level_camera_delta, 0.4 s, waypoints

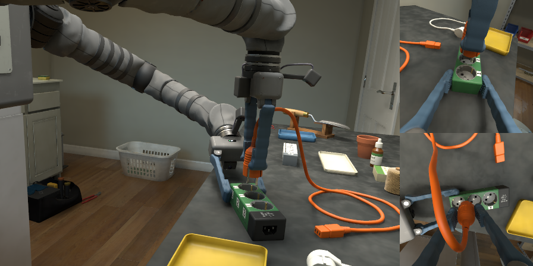R 112 177 611, 0 100 0, 16 0 -99, 34. L 104 260 644, 14 41 -90, -99 0 -15, 54. Camera 284, 1 21 98, 100 -6 0

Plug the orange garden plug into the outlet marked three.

R509504445500500500466 L500500500500500500490
